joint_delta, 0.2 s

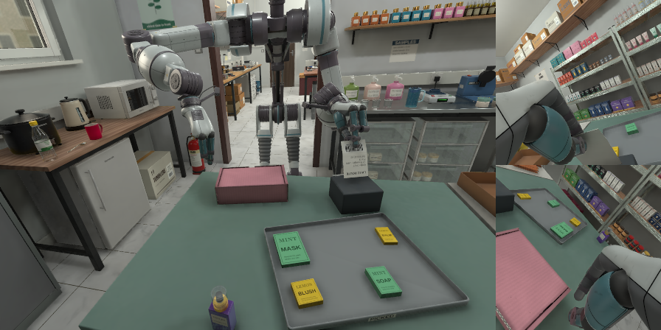R joints 96 57 -102 104 64 -45 34, 701 -241 155, -7 -3 -100, 91 41 -8, 5, tips 21 40 153, 24 76 155, 8 55 93. L joints 18 16 -15 121 -30 -60 52, 697 228 192, 63 10 -77, -69 -38 -62, 0, tips 22 -48 153, 25 -64 155, 9 -56 78. Torso joints 541. Base. Camera 1409 -10 479, -89 -12 -45, -10 99 -7

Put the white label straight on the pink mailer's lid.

R500500500500500501499501t499499500i500500500m500500500 L503486490499484494498500t501495498i501507498m500500500
